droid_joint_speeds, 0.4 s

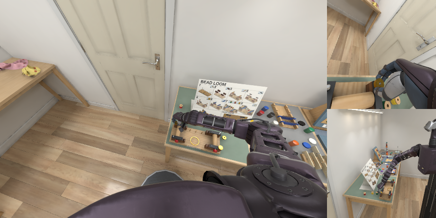R joints 40 49 -79 97 29 -35 38, 454 -147 85, 0 0 -100, 87 49 0, 17, tips 11 24 104, 21 52 105, 5 55 104, -9 36 47, -18 35 42. Torso joints 836. Base. Head -8 55. Camera 121 -13 747, 57 -8 -82, -14 -99 0

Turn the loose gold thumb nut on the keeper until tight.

[-0.07, 0.00, 0.08, 0.04, -0.12, -0.09, 0.14, 1.00, -0.004, -0.003, 0.004, 0.000, 0.000, 0.000, -0.002, -0.003, -0.001, 0.000, 0.000, 0.000, 0.000, 0.000, 0.000, 0.000, 0.000, 0.000, 0.000, 0.00, 0.00]
